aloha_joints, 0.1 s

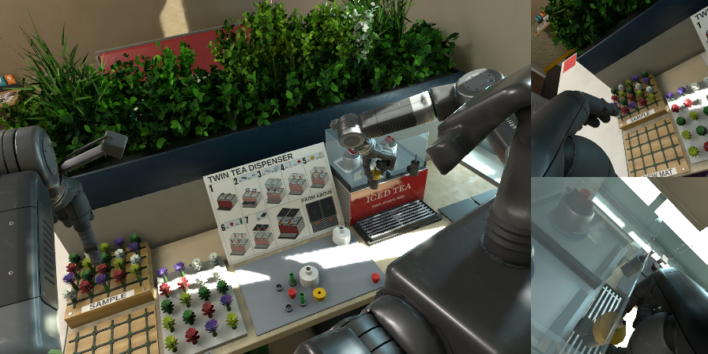R joints 108 33 -120 87 84 -102 144, 500 -297 1017, 0 -3 -100, -10 -99 3, 17, tips 14 23 124, 16 67 125, 6 45 70, -10 42 62, -22 41 56. L joints 10 113 21 94 110 -81 12, 376 464 1313, 0 0 -100, -100 0 0, 96, tips 15 12 123, 21 -106 124, 4 -106 125, -13 -107 122, -28 -104 102. Torso joints 345. Base. Camera -143 393 1670, 74 -36 -56, -51 -85 -13
[0.169, 1.979, 0.373, 1.634, 1.925, -1.408, 0.207, 1.00, 0.015, 0.012, 0.123, 0.021, -0.106, 0.124, 0.004, -0.106, 0.125, -0.013, -0.107, 0.122, -0.028, -0.104, 0.102, 1.887, 0.574, -2.100, 1.516, 1.469, -1.789, 2.521, 0.18, 0.014, 0.023, 0.124, 0.016, 0.067, 0.125, 0.006, 0.045, 0.070, -0.010, 0.042, 0.062, -0.022, 0.041, 0.056, 0.345, 0.000, 0.000, 0.000]

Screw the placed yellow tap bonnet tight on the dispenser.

[0.169, 1.980, 0.373, 1.635, 1.925, -1.407, 0.208, 1.00, 0.015, 0.012, 0.123, 0.021, -0.106, 0.124, 0.004, -0.106, 0.125, -0.013, -0.107, 0.122, -0.028, -0.104, 0.102, 1.888, 0.573, -2.100, 1.510, 1.466, -1.787, 2.520, 0.24, 0.019, 0.019, 0.124, 0.015, 0.072, 0.125, 0.006, 0.045, 0.069, -0.010, 0.042, 0.061, -0.021, 0.041, 0.056, 0.345, 0.000, 0.000, 0.000]
